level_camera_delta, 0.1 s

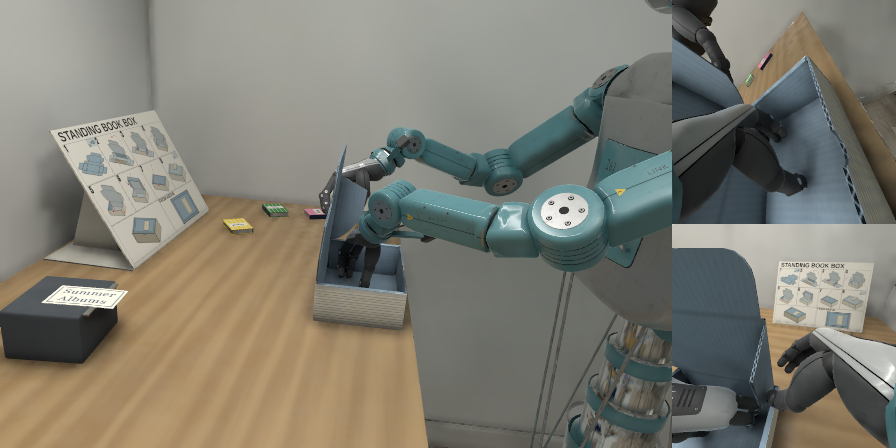R 39 309 1004, -15 77 -63, -97 0 23, 39, tips 13 20 124, 21 74 125, 4 74 125. L 72 422 907, -13 99 -3, 33 1 -94, 65, tips 14 -8 124, 20 -86 125, 4 -89 125. Base. Camera 439, 3 32 95, 100 -8 0

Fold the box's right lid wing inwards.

R490491480500500500505t502494501i500500500m500500500 L501512496499500499504t501503500i501497500m500500500 B500500500
